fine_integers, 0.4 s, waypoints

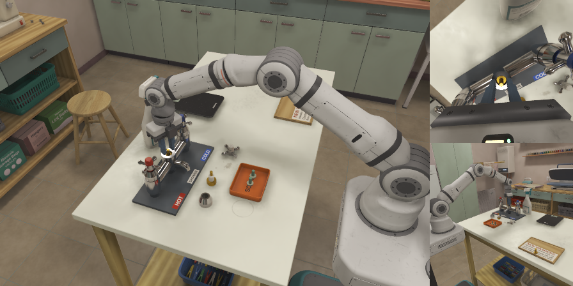R 750 -15 117, 1 0 -100, -44 -90 0, 24. Base. Camera 279 728 900, 28 -70 -66, -93 -36 -1
75001,-1508,11711,-30578,7083,-103,2419,0,0,0

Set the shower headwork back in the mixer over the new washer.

70475,-1595,13037,-30576,7085,-111,4332,6,-1,1
